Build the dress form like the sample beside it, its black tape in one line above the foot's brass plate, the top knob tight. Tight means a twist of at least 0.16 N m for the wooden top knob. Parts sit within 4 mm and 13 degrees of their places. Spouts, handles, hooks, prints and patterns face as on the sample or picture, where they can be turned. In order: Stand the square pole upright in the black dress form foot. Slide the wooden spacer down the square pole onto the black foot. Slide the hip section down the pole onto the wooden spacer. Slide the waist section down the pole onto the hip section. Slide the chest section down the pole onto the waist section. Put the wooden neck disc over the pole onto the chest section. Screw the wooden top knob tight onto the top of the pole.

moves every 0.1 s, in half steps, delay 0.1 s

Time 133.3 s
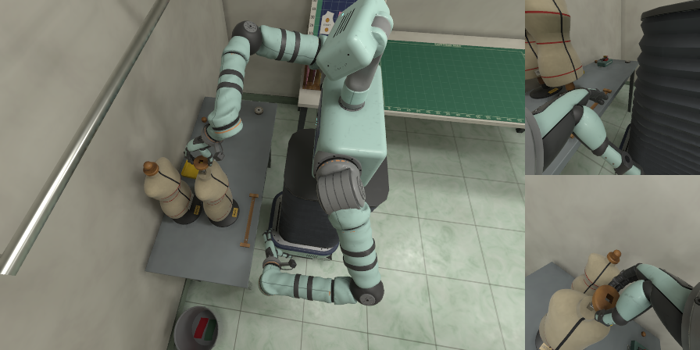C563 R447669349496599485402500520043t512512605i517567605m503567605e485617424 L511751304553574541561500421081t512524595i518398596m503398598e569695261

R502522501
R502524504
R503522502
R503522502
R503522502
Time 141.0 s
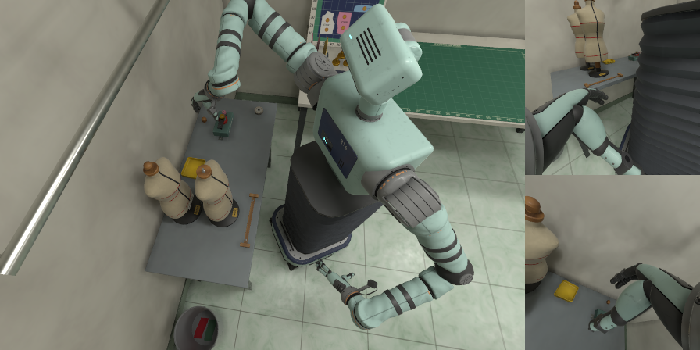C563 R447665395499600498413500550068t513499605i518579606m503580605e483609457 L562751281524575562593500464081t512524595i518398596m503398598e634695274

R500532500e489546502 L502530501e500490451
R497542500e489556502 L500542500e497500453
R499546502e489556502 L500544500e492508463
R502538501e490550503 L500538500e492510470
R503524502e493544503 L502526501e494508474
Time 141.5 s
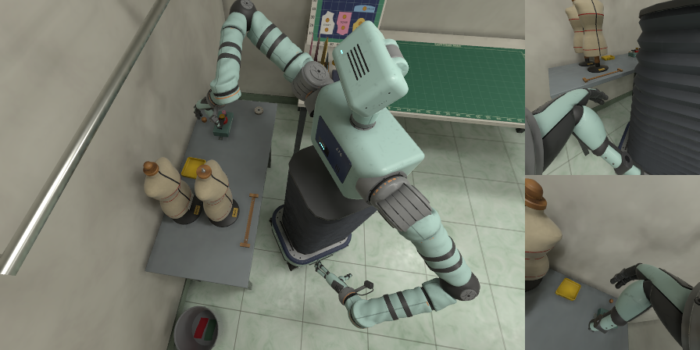C563 R447675395499600498413500550068t513499605i518579606m503580605e481621457 L563761281525574562593500464081t512524595i518398596m503398598e633695263

Re498530503 L502510501e496500478
R503496502 Le498496489
hold
hold
hold
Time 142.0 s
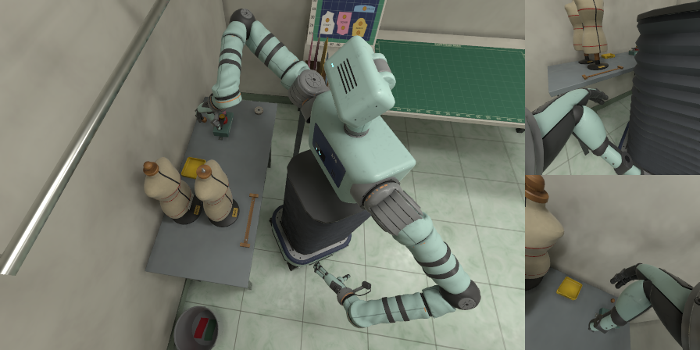C563 R447678395499600498413500549068t513499605i518579606m503580605e480627458 L562764281524574562593500464081t512524595i518398596m503398598e632695259

R493514520500504500500t500501500i500499500m500498500
R485532541500506500500t500507500i500493500m500495500
R477546560501508498500t500510500i500491500
R472556573501508498500t500505500i500496500m500495500
R470558577500508500500t500503500i500496500m500495500
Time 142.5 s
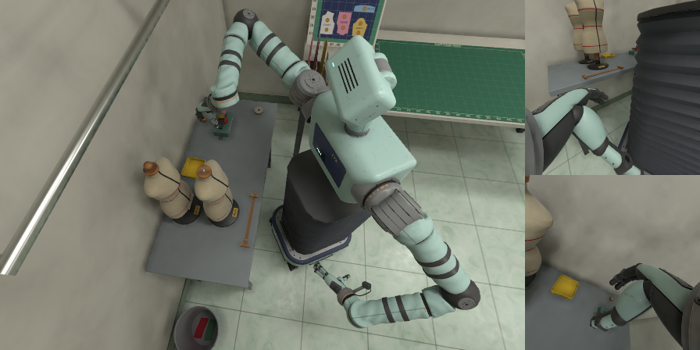C563 R444685403499600499415500553057t513504605i517573606m503576605e483631463 L562764281524574562593500464081t512524595i518398596m503398598e632695259

R470560577502508501500t500499500i500501500m500498500
R471560575502506501500t500504500i500497500
R471560575500504500500t500501500i500499500m500498500
R469560574500504500500t500502500
R469560574502506501500t500509499i500494499m500495499
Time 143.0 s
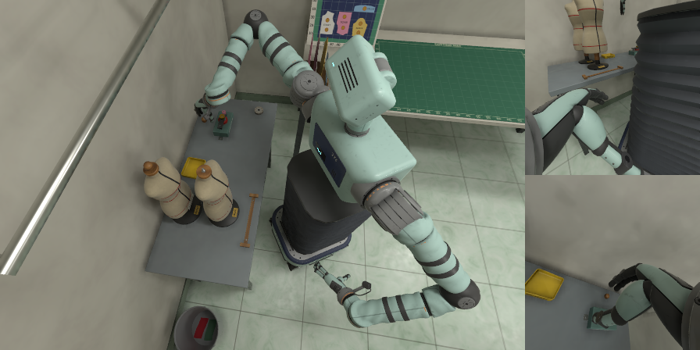C563 R435703424500600499419501558050t513508605i517570606m503572605e491636472 L562764281524574562593500464081t512524595i518398596m503398598e632695259

R471560575t500501500i500499500m500499500
R469560574499502502500i500501500
R469562574499502502500
R470562572502504501500
R472562571
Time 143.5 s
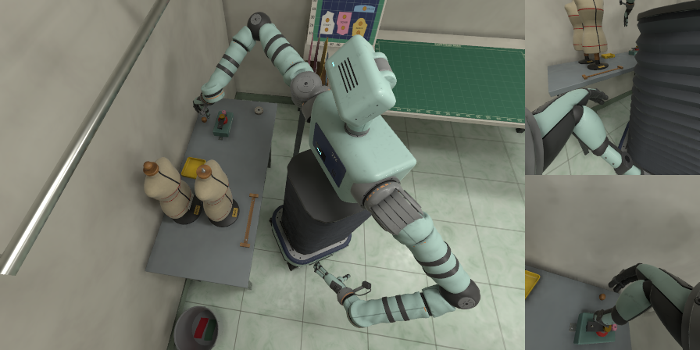C563 R426721445500600499421501561047t513510605i517569605m503570605e493640475 L562764282524575562593500464081t512524595i518398596m503398598e632695259

R470564570
R470564570
R470564570499502502500e473528486
R471566568
R471568565502502501500
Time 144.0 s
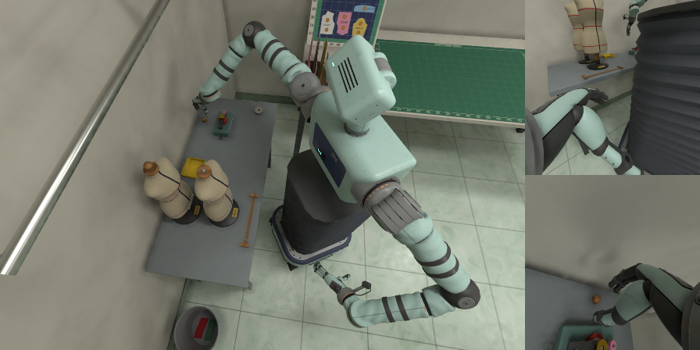C563 R418738463500600500422500562047t513509605i517569605m503570605e488647472 L562764282524575562593500464081t512524595i518398596m503398598e632695259

R472570563
R473570562
R478570551
R482564539
R488546523
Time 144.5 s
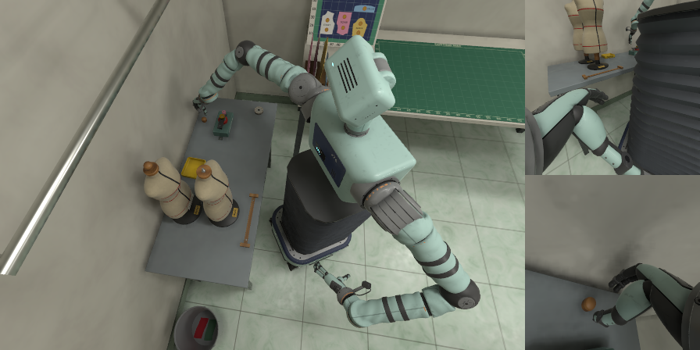C563 R410760483501600500422501563047t513509605i517569605m503570605e480663466 L562764282524575562593500464081t512524595i518398596m503398598e632695259

R494528508
R496514502
R498506499
hold
R500498500
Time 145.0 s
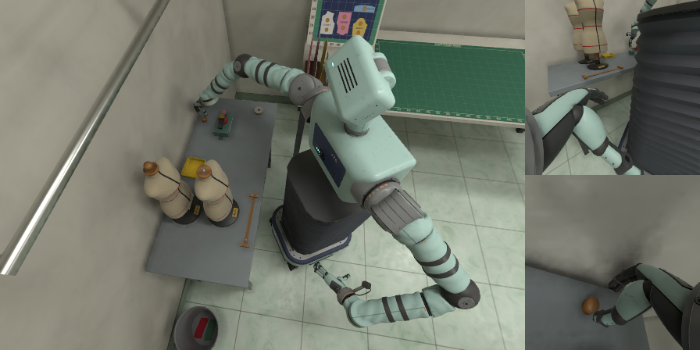C563 R408768486500600500423500563047t513509605i517569605m503570605e478672463 L562764282524575562593500464081t512524595i518398596m503398598e632695259

hold
hold
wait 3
R502496497
R503496495
hold
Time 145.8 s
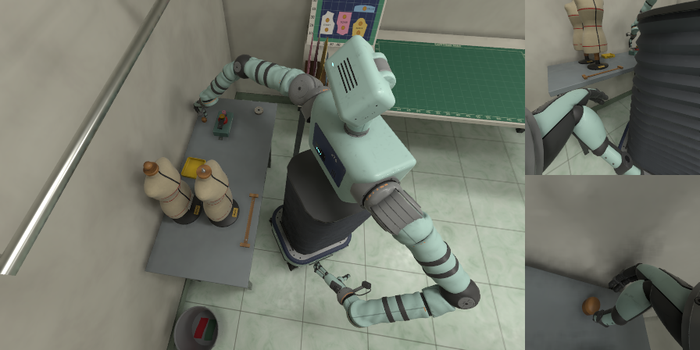C563 R408769486500600500422500563047t513509605i517569605m503570605e478673463 L562764282524575562593500464081t512524595i518398596m503398598e632695259

hold
R503510495
R506526492
R506530495
R502526497
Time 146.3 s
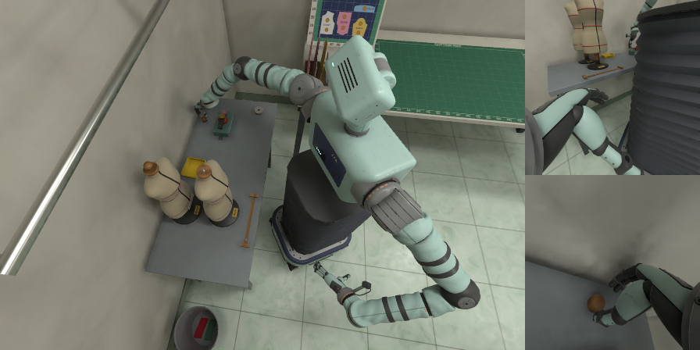C563 R408772485500600500423500563047t513509605i517569605m503570605e477675462 L562764282524575562593500464081t512524595i518398596m503398598e632695259

R503522500
R503518500
R503510500
hold
hold
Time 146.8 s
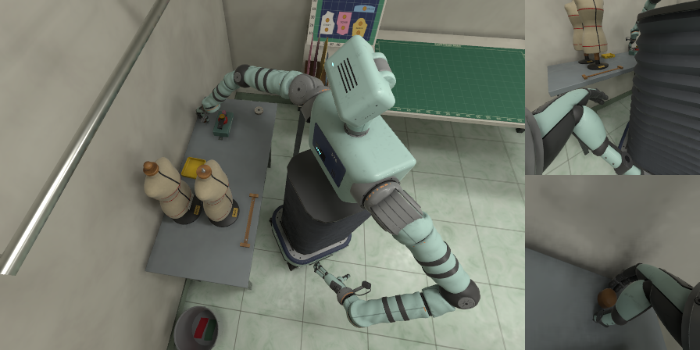C563 R409778484500600500422500563047t513509605i517569605m503570605e477681459 L562764282524575562593500464081t512524595i518398596m503398598e632695259

hold
Rt500504500i500495500m500495500
hold
Rt500505500i500495500m500495500
Rt500504500i500495500m500495500
Rt500504500i500495500m500495500
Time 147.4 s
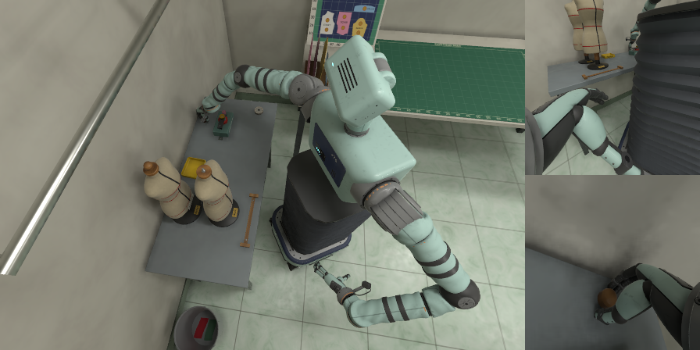C563 R409778484500600500423500563038t513514605i517564605m503564605e477681459 L562764282524574562593500464081t512524595i518398596m503398598e632695259

Rt500505500i500495500m500495500
Rt500505500i500495500m500495500
Rt500505500i500494500m500495500
Rt499505500i500494500m500495500
Rt499501500i500499500m500495500
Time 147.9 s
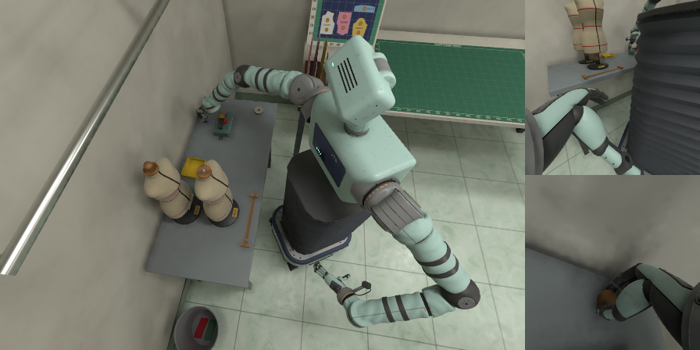C563 R409778484500600500423500563025t513519605i517557606m503557605e477681459 L562764282524574562593500464081t512524595i518398596m503398598e632695259

Rt500505499i500497499m500499500
Rt501513497i500492498m500498499
Rt502520494i500488496m500496497
Rm501495497
Rt502518495i499488496m501493498
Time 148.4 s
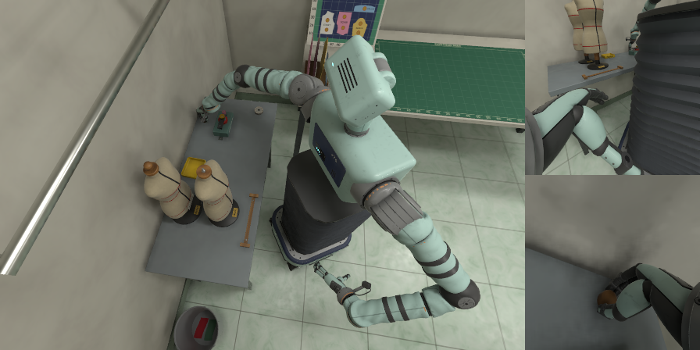C563 R409778484500600500423500563021t513521605i518555605m503556605e477681459 L562764282524574562593500464081t512524595i518398596m503398598e632695259

Rt502518495i499487496
R500490500
R500480500t502519494m500493497
R502474501
R503474500t502520494i499487496
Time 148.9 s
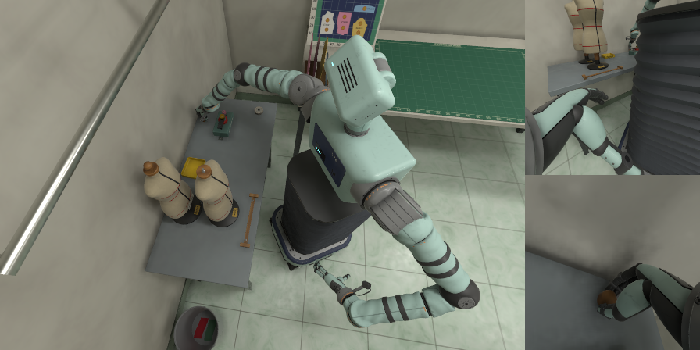C563 R409776484500600500423500563021t513521605i518555605m503555605e477680459 L562764282524574562593500464081t512524595i518398596m503398598e632695259

R503480500
hold
R502496501
hold
hold
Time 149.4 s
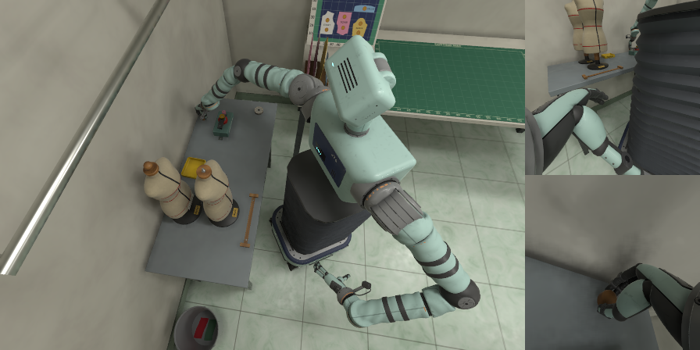C563 R409773484500600500423500563021t513522605i518555605m503555605e477676461 L562764282524574562593500464081t512524595i518398596m503398598e632695259

R503480495500490500500
R505464486500480500500
R509454470500472500500
R513446455500466500500
R514446446497464500500
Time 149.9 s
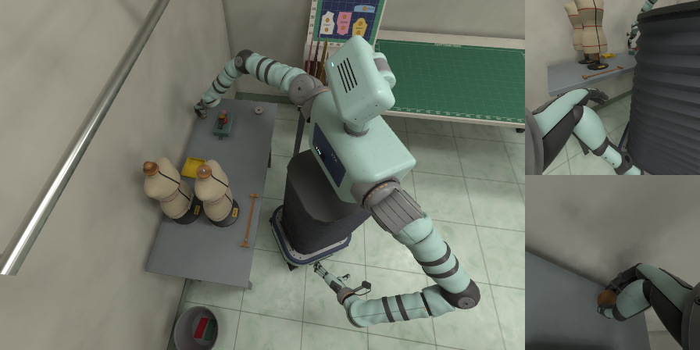C563 R410766480500600501413500549021t513522605i518555605m503555605e479669465 L562764282524575562593500464081t512524595i518398596m503398598e632695259

R515450442497464500500
R516454440500462500500
R517456438500462500500
R517456436498462499500
R518456434498462499500
